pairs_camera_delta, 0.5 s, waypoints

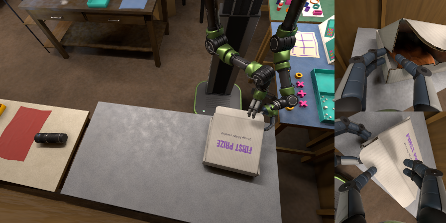R 478 9 1034, -10 90 43, -63 27 -73, 58, tips 0 -39 145, 12 37 147, -12 37 146. L 553 92 1094, -51 83 -20, -85 -46 26, 20, tips 0 19 145, 12 -17 147, -12 -18 146. Base. Camera 1943, -9 -47 -88

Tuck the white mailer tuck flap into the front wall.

R: position x=+0 y=+0 z=+0 grip=-1 thumb thumb_x=+0 thumb_y=+1 thumb_z=+1 index index_x=+0 index_y=+0 index_z=+0 middle middle_x=+0 middle_y=+1 middle_z=+0 | L: position x=+19 y=+8 z=+2 rotation rx=+4.7 ry=+8.7 rz=+2.1 grip=+1 thumb thumb_x=+0 thumb_y=+0 thumb_z=+0 index index_x=+0 index_y=+0 index_z=+0 middle middle_x=+0 middle_y=+0 middle_z=+0 | base forward=+0 left=+0 turn_left=+0.0
